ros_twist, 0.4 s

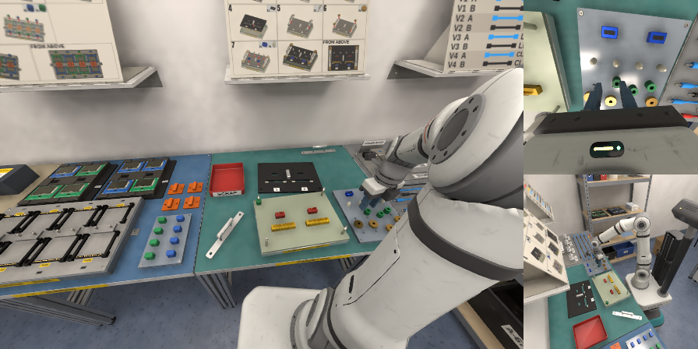R 394 -189 62, 0 1 -100, 35 -94 -1, 32. Base. Camera 7 154 549, 73 4 -68, 6 -100 0

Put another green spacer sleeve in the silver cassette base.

twist: {linear: {x: -0.001, y: -0.026, z: -0.019}, angular: {x: 0.00, y: 0.00, z: -0.01}}
gripper: {position: 0.032}
cmd_vel: {linear: {x: 0.000, y: 0.000}, angular: {z: 0.000}}
